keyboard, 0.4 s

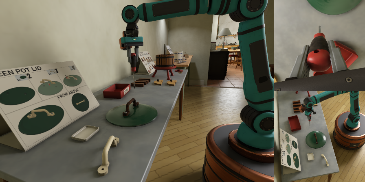R -24 66 832, -1 100 1, -88 0 -47, 31. Camera 319, -1 28 96, 100 5 0

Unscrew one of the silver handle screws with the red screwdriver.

> d1 f2 s83 e34 x10
